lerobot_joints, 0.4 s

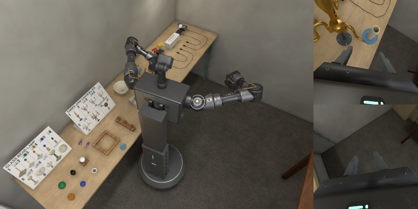R joints 116 63 -126 120 -67 -36 -9, 539 -481 328, 57 -29 -77, -47 -88 -1, 46. L joints 101 33 -118 134 -72 -44 16, 505 231 275, 59 -1 -81, 9 -99 8, 76. Torso joints 938. Base. Camera -828 -419 1752, 52 28 -80, 43 -90 -4
{"right_j1.pos": 115.6, "right_j2.pos": 62.8, "right_j3.pos": -126.0, "right_j4.pos": 120.4, "right_j5.pos": -66.6, "right_j6.pos": -35.8, "right_j7.pos": -9.0, "right_grip.pos": 42, "left_j1.pos": 100.8, "left_j2.pos": 32.8, "left_j3.pos": -117.8, "left_j4.pos": 133.6, "left_j5.pos": -72.3, "left_j6.pos": -44.0, "left_j7.pos": 15.9, "left_grip.pos": 69, "t1.pos": 938.1, "forward.pos": 0.0, "left.pos": 0.0, "turn_left.pos": 0.0}

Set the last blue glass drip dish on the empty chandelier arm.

{"right_j1.pos": 115.6, "right_j2.pos": 62.8, "right_j3.pos": -126.0, "right_j4.pos": 120.4, "right_j5.pos": -66.6, "right_j6.pos": -35.7, "right_j7.pos": -9.0, "right_grip.pos": 42, "left_j1.pos": 101.3, "left_j2.pos": 32.6, "left_j3.pos": -117.2, "left_j4.pos": 136.1, "left_j5.pos": -73.9, "left_j6.pos": -33.5, "left_j7.pos": 34.8, "left_grip.pos": 69, "t1.pos": 937.7, "forward.pos": 0.0, "left.pos": 0.0, "turn_left.pos": 0.0}
